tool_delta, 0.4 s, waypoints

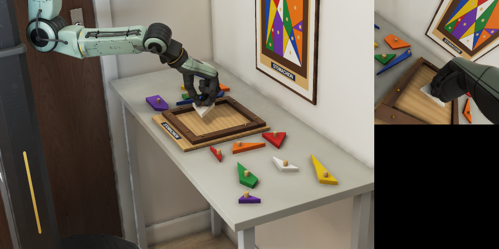R -2 756 1750, 2 100 3, 93 -3 36, 1, tips 20 46 148, 30 65 150, 8 68 149, -13 52 68. Base. Camera 834, -3 43 90, 100 6 0

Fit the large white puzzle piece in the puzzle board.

R444458500500499497499t500506498i500498499m500497499r500500500
